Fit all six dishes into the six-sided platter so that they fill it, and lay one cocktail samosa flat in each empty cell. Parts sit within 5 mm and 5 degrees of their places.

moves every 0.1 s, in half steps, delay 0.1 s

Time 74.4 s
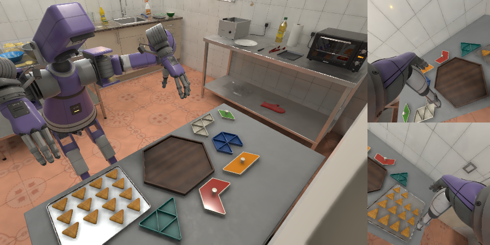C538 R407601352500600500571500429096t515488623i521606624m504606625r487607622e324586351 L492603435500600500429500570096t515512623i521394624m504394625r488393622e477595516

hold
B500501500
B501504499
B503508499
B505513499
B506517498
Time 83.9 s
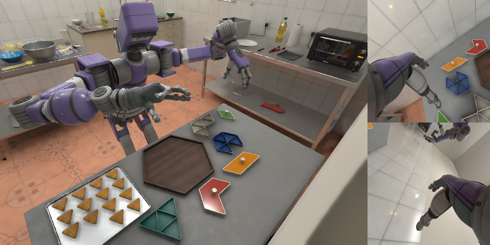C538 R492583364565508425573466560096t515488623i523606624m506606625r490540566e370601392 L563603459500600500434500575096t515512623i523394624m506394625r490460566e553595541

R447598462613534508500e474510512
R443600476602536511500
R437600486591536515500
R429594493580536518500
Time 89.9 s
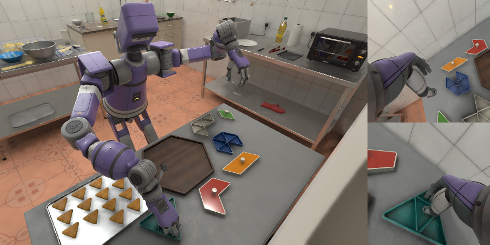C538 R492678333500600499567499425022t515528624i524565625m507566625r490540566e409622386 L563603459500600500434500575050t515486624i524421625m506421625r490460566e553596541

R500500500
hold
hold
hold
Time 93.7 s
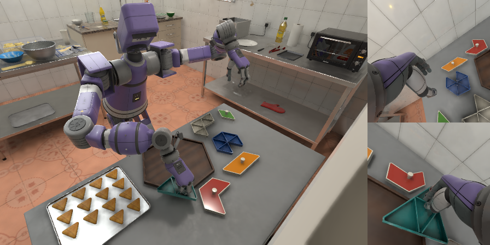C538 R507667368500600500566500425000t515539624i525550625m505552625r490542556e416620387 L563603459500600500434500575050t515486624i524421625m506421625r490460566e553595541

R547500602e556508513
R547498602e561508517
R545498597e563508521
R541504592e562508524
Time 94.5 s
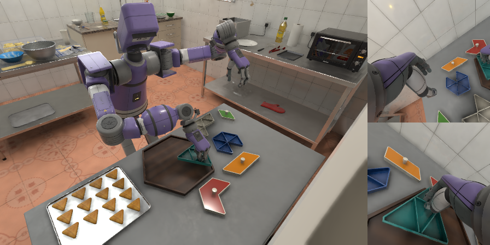C538 R524669405500600500566500425000t515539624i525550625m505552625r490542556e438623395 L563603459500600500434500575050t515486624i524421625m506421625r490460566e553596541

hold
hold
hold
Ri496489495m501491495r500501500
hold
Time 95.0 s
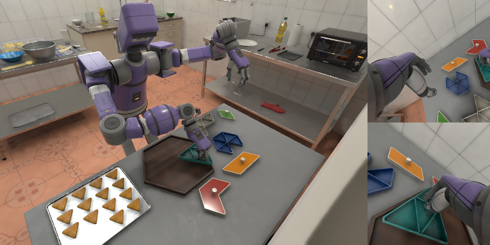C538 R525669406500600500566500425000t515539624i524550625m505552625r490542556e438624395 L563603459500600500434500575050t515486624i524421625m506421625r490460566e553596541

hold
R500500500500502500500t502521492m498493496
R499500502500506500500
R499500502500510500500
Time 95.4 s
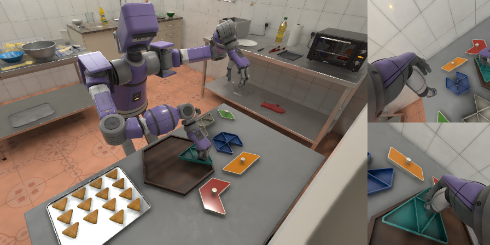C538 R525669406500600500565500424000t515539624i524551625m506552625r490543556e439624395 L563603459500600500434500575050t515486624i524421625m506421625r490460566e553596541

R498500499500510500500m500491495
R498504499500508500500
R500508500
R502510501
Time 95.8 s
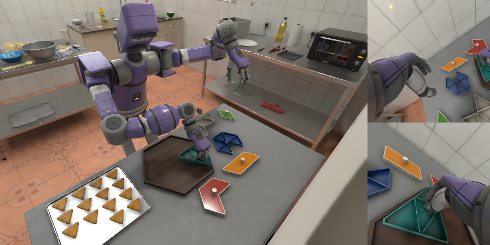C538 R525670406500600500560500420000t515539624i524551625m507552625r490543556e439625396 L563603459500600500434500575050t515486624i524421625m506421625r490460566e553596541

R500510500
R499510502
R500510500
R500510500
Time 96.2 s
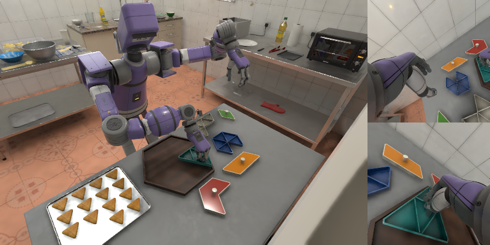C538 R525672406500600500560500420000t515539624i524551625m508552625r490543556e439626396 L563603459500600500434500575050t515486624i524421625m506421625r490460566e553596541

R500508500
R500508500t504521491
R500510500
R500510500
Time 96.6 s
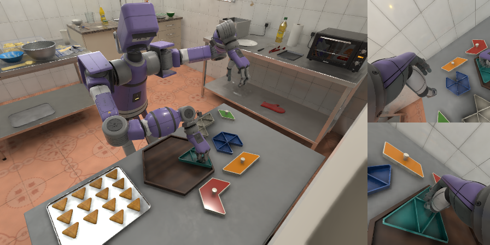C538 R525674406500600500560500420000t515539624i524551625m508552625r490543556e439627396 L563603459500600500434500575050t515486624i524421625m506421625r490460566e553596541

R500510500
R500508500
hold
hold
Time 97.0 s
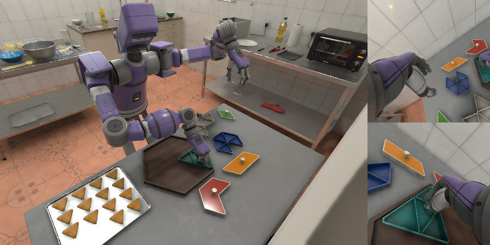C538 R525676406500600500560500420000t515539624i524551625m508552624r490543556e439628397 L563603459500600500434500575050t515486624i524421625m506421625r490460566e553596541

R500500500
Rt502516494i498492497m498494497
Rt501505498i499497499m499498499
Rt500499500i500501500m501500500
Rt500499500m501501500
Rt500499500i500502500m501502500
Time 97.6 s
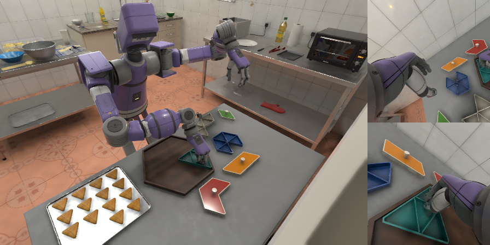C538 R525676406500600500560500420001t515537624i524552625m508553625r490543556e439628397 L563603459500600500434500575050t515486624i524421625m506421625r490460566e553596541

Rt500498500i500503500m500503500
Rt500495500i501508500m500506500r500499502
Rt500492500i500512500m499508500r500499505
Rt500493500i499508500r500499505
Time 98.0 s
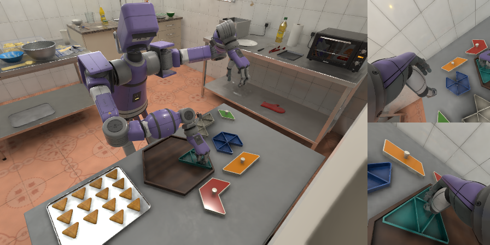C538 R525676406500600500560500420009t515534624i525557625m508558625r490542557e439628397 L563603459500600500434500575050t515486624i524421625m506421625r490460566e553596541

Rt500495500r500499506
R500498500t500498500r500499505 L500502500t500503500i500498500m500497500
R500486500t500500501r500499504 L495510502500504500500t500506500i500494500m500494500
R496470498t500497500i500504500m499504500 L489524504500510500500
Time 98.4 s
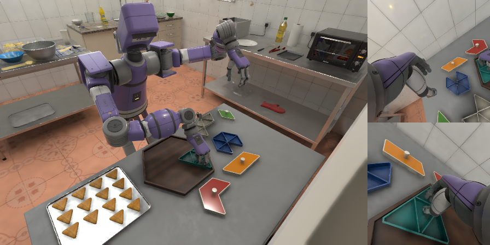C538 R525676406500600500560500420021t515528624i523563625m507563625r490541564e439627396 L563603459500600500434500575053t515487624i524419625m506419625r490460566e553596541

R480452490500498500500t500493500i500508500m499508500e482470482 L482544504500520500500
R458444481499494502500t500495500 L474564507500530500500
R430454465500492500500 L467578508500534500500
R409472454502490501500 L463586511500538500500
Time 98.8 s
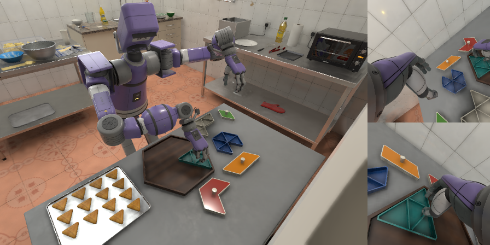C538 R519666403500600500562500422033t515523624i523571625m506570625r490540566e430622391 L558614461500600500448500586061t515491624i524415625m506415625r490460566e551601549

R400482450502488501500e385486466 L461586510500540500500
R400484449500488500500e383476474 L464586509499538502500
R402484450500488500500 L464586509499538502500
R401484452501488503500 L463588511500538500500
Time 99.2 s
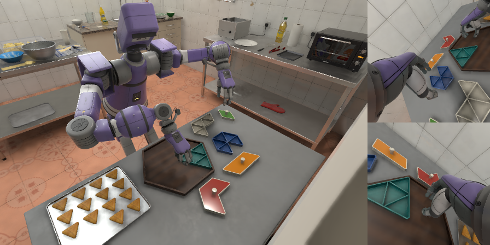C538 R497662392500600500569499427034t515522625i523571625m506571625r490540566e405618385 L550633463500600500475500597061t515491624i524415625m506415625r490460566e547605559

R399482451501488503500 L463588511500538500500
R402482450500490500500 L464586509500538500500
R400484450500490500500 L466586510500538500500
R398484449502488501500 L466586510502538501500
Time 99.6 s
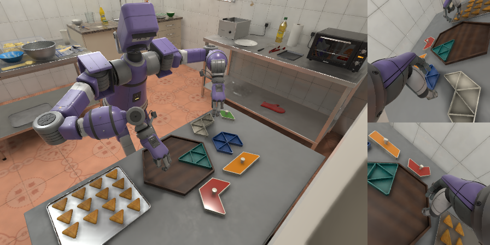C538 R476658381500600500575500433034t515522625i523571625m506571625r490540566e379613389 L542652465500600500504500600061t515491624i524415625m506415625r490460566e545608563

R402482450502488501500 L467582508500534500500
R403484449500490500500 L471578508500530500500
R400484450500490500500 L479562505500522500500
R401484452500488500500 L487538503500512500500
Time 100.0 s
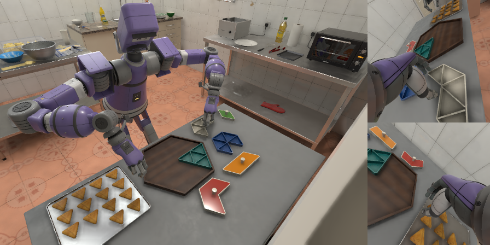C538 R454654371500600500580500440034t515522625i523571625m506571625r490540566e358607399 L535669467500600500528500596061t515491624i524415625m506415625r490460566e545612562

R402484450499488502500 L495518502500506500500
R405486452499488502500
R409488454500490500500
R420494459500492500500
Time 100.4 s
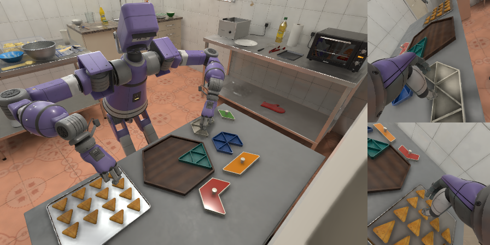C538 R433651360500600500585500447034t515522625i523571625m506571625r490540566e346602410 L534673467500600500532500595061t515491624i524415625m506415625r490460566e545613562

R441500470500492500500
R464506482
R484506492
hold
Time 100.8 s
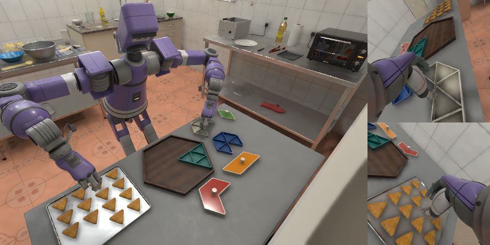C538 R422651355501600500587500451034t515522625i523571625m506571625r490540566e343600413 L534673467500600500531500595061t515491624i524415625m506415625r490460566e545613562

hold
hold
L500502500
L500506500
L499510502
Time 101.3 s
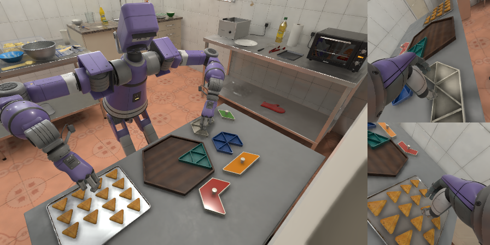C538 R422651355500600500587500451034t515522625i523571625m506571625r490540566e343600413 L534673467500600500531500595061t515491624i524415625m506415625r490460566e545613562

L501512503
L502512501
L500512500e502496496
Re499508497 L500510500
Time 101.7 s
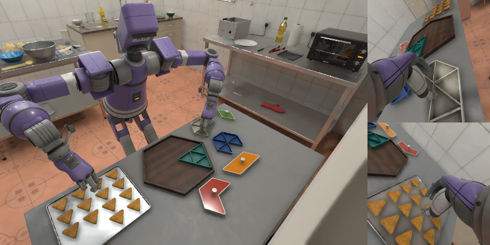C538 R422651355500600500587500451034t515522625i523571625m506571625r490540566e343600413 L534676467500600500531500595061t515491624i524415625m506415625r490460566e546613562

L500510500
L500512500
L500510500
L500510500
